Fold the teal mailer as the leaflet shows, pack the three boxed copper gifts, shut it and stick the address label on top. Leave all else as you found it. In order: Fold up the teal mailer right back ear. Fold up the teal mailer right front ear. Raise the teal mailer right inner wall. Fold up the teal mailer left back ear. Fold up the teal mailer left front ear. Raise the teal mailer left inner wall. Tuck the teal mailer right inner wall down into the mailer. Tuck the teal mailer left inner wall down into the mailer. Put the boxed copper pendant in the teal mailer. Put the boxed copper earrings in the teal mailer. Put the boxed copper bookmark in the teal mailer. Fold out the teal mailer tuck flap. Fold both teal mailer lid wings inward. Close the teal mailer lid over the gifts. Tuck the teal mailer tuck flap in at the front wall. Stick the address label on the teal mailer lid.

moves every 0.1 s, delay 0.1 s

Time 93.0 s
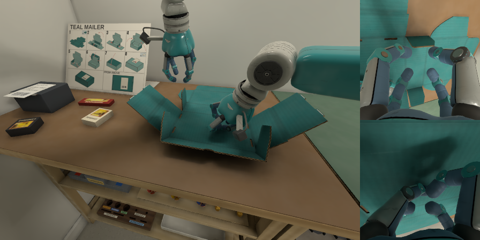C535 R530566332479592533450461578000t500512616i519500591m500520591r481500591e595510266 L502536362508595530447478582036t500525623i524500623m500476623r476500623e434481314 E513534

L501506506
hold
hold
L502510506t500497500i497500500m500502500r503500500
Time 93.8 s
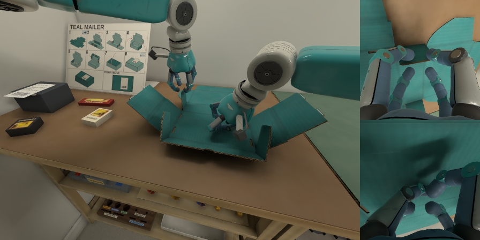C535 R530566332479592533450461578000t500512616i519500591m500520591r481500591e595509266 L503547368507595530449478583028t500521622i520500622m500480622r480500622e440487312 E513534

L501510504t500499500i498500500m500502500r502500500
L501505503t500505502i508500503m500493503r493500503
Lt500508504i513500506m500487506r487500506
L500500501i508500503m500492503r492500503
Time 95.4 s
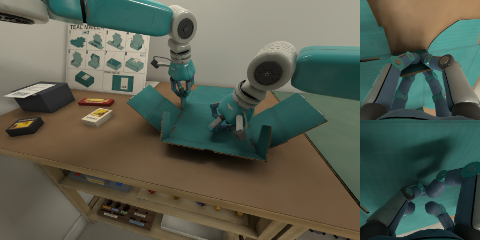C535 R530566332479592533450461578000t500512616i519500591m500520591r481500591e595510266 L503551369507595530449478583007t500510624i509500625m500490625r491500625e442488311 E513534

Lt500493495i488500493m500513493r510500493
Lt500489494i483500490m500517490r514500490
hold
L500499499i485500491r512500493
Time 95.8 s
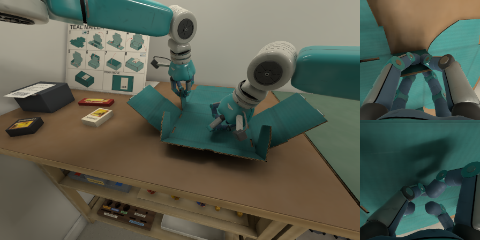C535 R530566332479592533450461578000t500512616i519500591m500520591r481500591e595509266 L503552369508595530449478583004t500509623i508500624m500491624r492500623e442488311 E513534

L498494490501500500500t500491495e488493503
L496490479m500515491
L494492472501500500500
L494496469502500500500
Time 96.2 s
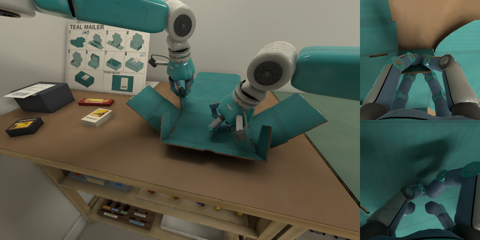C535 R529566331479592533450461577000t500512616i519500591m500520591r481500591e595510266 L502548360508594533449475582003t500508623i508500624m500492624r492500623e434486313 E513534

L494502468501500499500
L493509469500500499500
L492515471500500500500
L494520475501500500500
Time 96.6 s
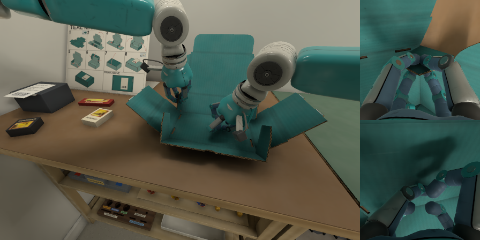C535 R530566331479592533450461577000t500512616i519500591m500520591r481500591e595510266 L499551350509593536448474582002t500508622i508500624m500492623r492500622e426487312 E513534

L496518484
L498514493
hold
hold
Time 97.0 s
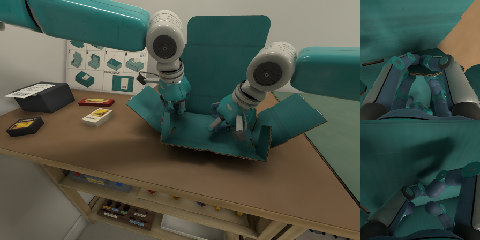C535 R530566332479592533450461577000t500512616i519500591m500520591r481500591e595510267 L498555346510592537448473581002t500508622i508500624m500492623r492500622e425490312 E513534

hold
R502498497497500499500 Lt500487492i476500482m501523484r520500486
R502476497499500499500 Lt500479485i466500470m501533472r530500475
R506462494501500499500t500459512 L499506500t500478484i465500467m501534469r532500473
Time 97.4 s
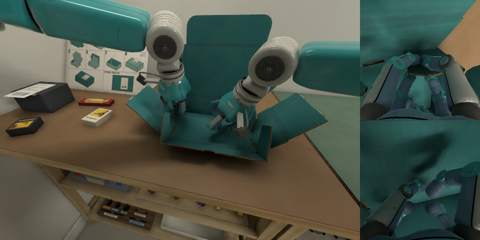C535 R530561331479592533450461577017t500489628i519500591m500520591r481500591e596507267 L499555345510592537449473581001t500507622i507500623m500493623r493500622e425490311 E513534

R511456490504499498500t500474504 L499508500i465500467m501534469
R517450485507498498500t500513497 L499510500m501534469r532500473
R522449480510498498500t500529493 L498511501m501534469
R529454478511498498500t500530492 Lt500477483i466500469r532500472
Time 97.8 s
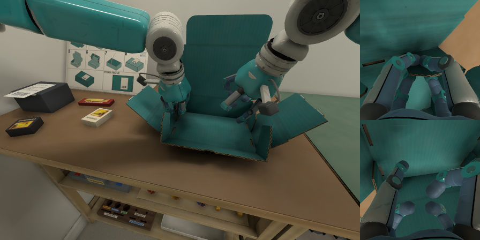C535 R537540324481589542447455572025t500481630i519500591m500520591r481500591e608499264 L499556346510592537448473581001t500507622i507500623m500493623r493500622e425490312 E513534

R534462477510499497500
R543476476509501497500t500508496
R550490476508503498500t500504498e543488458
R554497476507504498500
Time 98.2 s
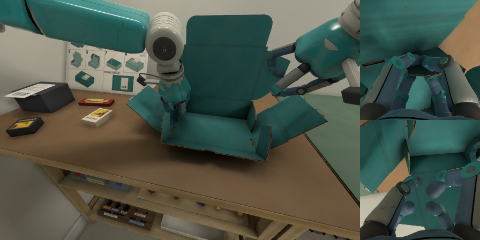C535 R555529314485582555446447565007t500499624i519500591m500520591r481500591e626493250 L499556346510592537448473581000t500507622i507500623m500493623r493500622e424490312 E513534

R554498476507504498500
R554497476508504498500
R551498477507504498500
R531499486504502498500
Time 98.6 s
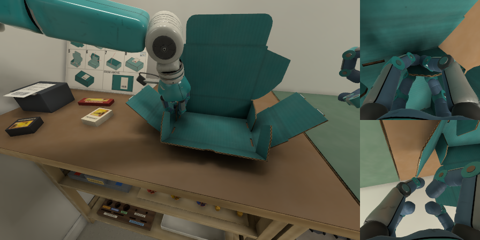C535 R579527303491576565448441562006t500500623i519500591m500520591r481500591e640485224 L499555346510592537448473581000t500507622i507500623m500493623r493500622e424490312 E513534

R510499497
L498511501
hold
hold
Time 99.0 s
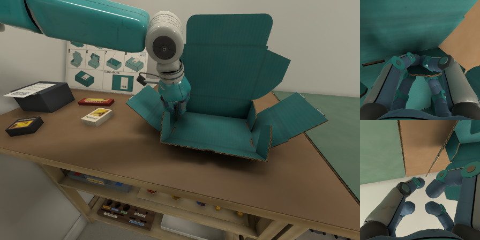C535 R581527302492575566448441561006t500500623i519500591m500520591r481500591e641484221 L499555346510592537448473581000t500507622i507500623m500493623r493500622e424490312 E513534

hold
R500501502
R500502503
R500501503
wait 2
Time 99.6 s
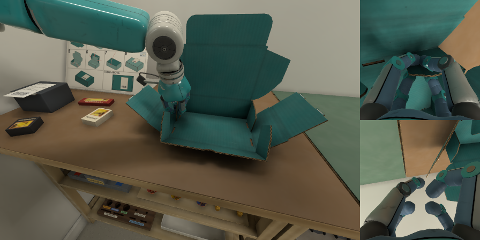C535 R581527302492575566448441562006t500500623i519500591m500520591r481500591e641484222 L499555346510592537448473581000t500507622i507500623m500493623r493500622e424490312 E513534

hold
Rt500495502i502500504m500501504r498500504
Rt500476507i517500522m500509520r483500522
Rt500454507i547500530m500530532r453500530
Rt500441500i565500518m500545527r435500518
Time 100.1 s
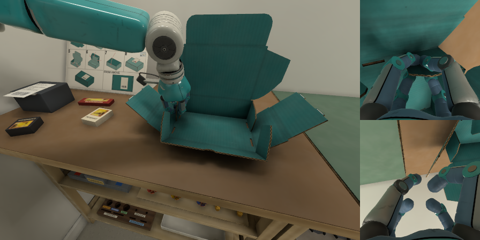C535 R581527302492575566448441562054t500469631i545500619m500536617r455500619e641484222 L499555346510592537448473581000t500507622i507500623m500493623r493500622e424490312 E513534

Rt500450494i558500500m500541514r439500498
Rt500469492
Ri515500492m500513498r484500490
Ri507500494r494500495
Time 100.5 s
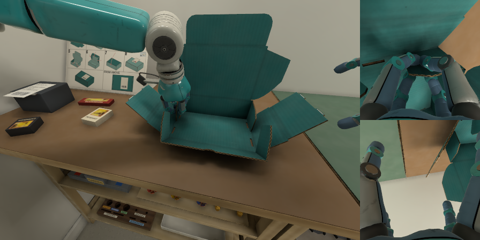C535 R581527302492575566448441562126t500429624i591500613m500569624r406500611e641484222 L499555346510592537448473581000t500507622i507500623m500493623r493500622e424490312 E513534

Rt500499499i505500496m500502499
R502505499500501500500t500511500m500491500
R503513495500502500500t500514500i503500497m500488500
R504519492500502500500t500512500m500489500
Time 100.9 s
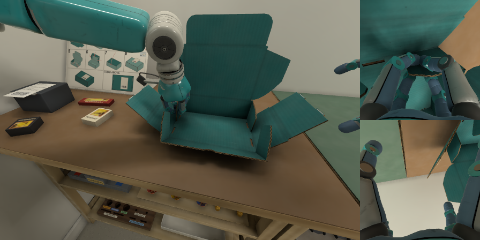C535 R582530301493575566449441562114t500437624i594500610m500564624r404500609e641486220 L499555346510592537448473581000t500507622i507500623m500493623r493500622e424490312 E513534

R504520492500502501500t500508499i502500498m500490499
R503519493501502501500t500505500m500489500
R502518494501502500500t500505500m500489500
R500517496t500505500m500488500
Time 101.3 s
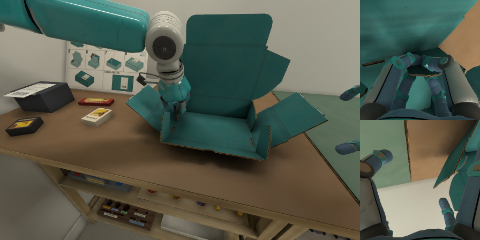C535 R583540297495574567451440563091t500446623i594500611m500550623r404500609e641490216 L499555346510592537448473581000t500507622i507500623m500493623r493500622e424490312 E513534

R499515498500501500500t500506500m500490500
R498514499t500507500m500495500
R498513500t500508500m500497500
R497512501t500497500m500498500
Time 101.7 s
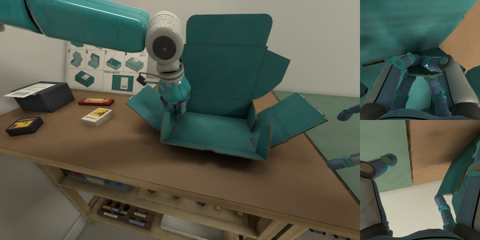C535 R582546296495574567452439563075t500455623i594500611m500543623r404500609e640495215 L499555346510592537448473581000t500507622i507500623m500493623r493500622e424490312 E513534

R496511502t500504500i501500499m500486498r501500501
R497510502t500504500i503500498m500499500r500500499
R497510502t500511499i502500498m500489498r501500501
R496510502t500503500i503500497m500506501r499500499
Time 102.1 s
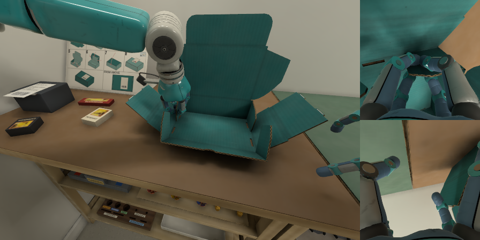C535 R581550296495574567452439563065t500458623i594500610m500537623r405500610e639500215 L499555346510592537448473581000t500507622i507500623m500493623r493500622e424490312 E513534

R496510502
R496511502m500507501
R496511502
R488507504e492511510
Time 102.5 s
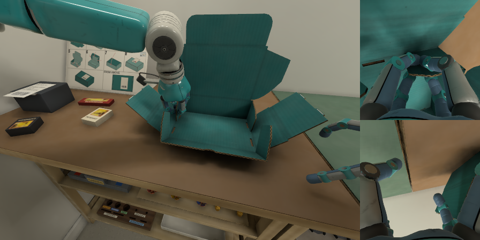C535 R578555297495574567452440563069t500459623i596500608m500541623r405500610e637504216 L499555346510592537448473581000t500507622i507500623m500493623r493500622e424490312 E513534

R476503507e487516519
R468500509
R466499509
R471498511501500499500
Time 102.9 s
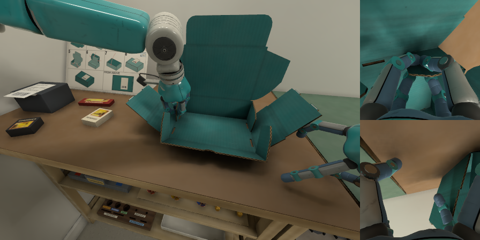C535 R567556300495574567452439563070t500459623i596500608m500541623r405500610e630513225 L499556346510592537448473581000t500507622i507500623m500493623r493500622e424490312 E513534

R478495515503499499500
R487490517506498498500
R495484517510497497500
R499481517511496497500
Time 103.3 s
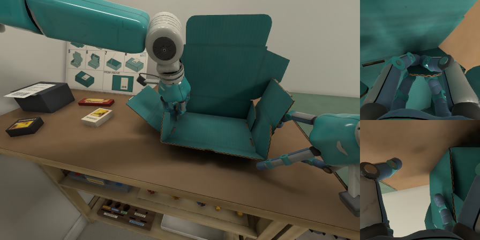C535 R560552306496568574448435556069t500459623i597500607m500541623r405500610e625516231 L499556346510592537448473581000t500507622i507500623m500493623r493500622e424490312 E513534

R500481519511496497500i499500501m500501499
R500483522511497497500m500502499
R500484523510497497500e500495508
R496488522507494498500m500503500
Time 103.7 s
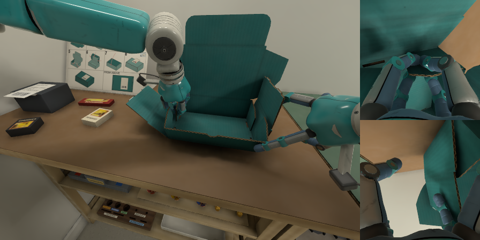C535 R560544315494556583442430542069t500459623i598500606m500540623r405500610e626514233 L499556346510592538448473581001t500507622i507500623m500493623r493500622e424490312 E513534

R489494521502490499500i497500503
R484499519495491499500 L498511499498500502500
R482502516489494498500i496500504m500503501
R481505513486497499500i495500505m500504501
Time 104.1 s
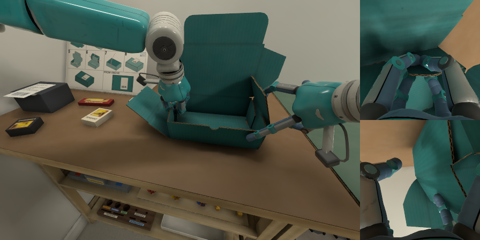C535 R554543322485560578435434538067t500459623i598500606m500539622r405500610e624509242 L499556346510592538448473581001t500507622i507500623m500493623r493500622e424490312 E513534

R481509511485500500500
R483514509487501502500i497500503m500507501
R486519507490503505500
R491517505493503505500m500505501
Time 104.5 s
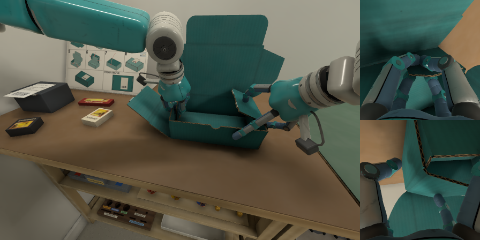C535 R548549324482573566438440550072t500459623i597500608m500543623r405500610e618508250 L499556346510592538448473581001t500507622i507500623m500493623r493500622e424490312 E513534

R496509503
Rm500500501
Rt500505499m500493499r499500499
Rt500507499i497500503m500489499r501500501
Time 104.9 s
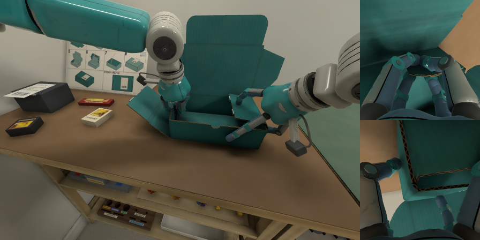C535 R546551325481574565440439552074t500459623i597500608m500546623r405500610e617509250 L499556346510592538448473581001t500507622i507500623m500493623r493500622e424490312 E513534

R501504502498499500500
R503507502495496500500t500506499i496500503r501500501
R504510502493495500500t500506499m500491499
R504511501492497500500t500505500i497500503m500490499
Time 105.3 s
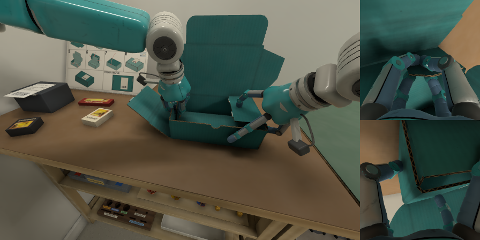C535 R547552325477577559437442552066t500464622i595500609m500543623r406500611e618507251 L499556346510592538448473581001t500507622i507500623m500493623r493500622e425490312 E513534

R504511500492498500500t500504500i496500504m500489499
R504511500492498500500i496500503m500488499
R505511500491496497500t500503500i496500504
R505510499489492493500t500503499i497500502m500488498
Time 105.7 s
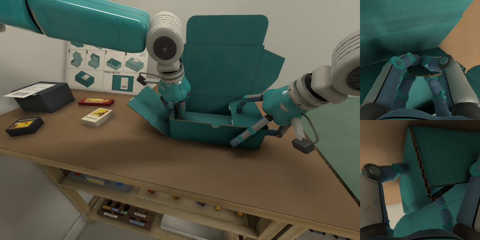C535 R548556324476584549434449555058t500468622i593500611m500539623r406500611e617505253 L499556346510592538448473581001t500507622i507500623m500493623r493500622e425490312 E513534

R506507499490490491500t500504499e495484514
R506504499492491491500t500504499m500491498e495484513
R506502498494494492500m500492499
R505501498496497495500t500503500m500492499
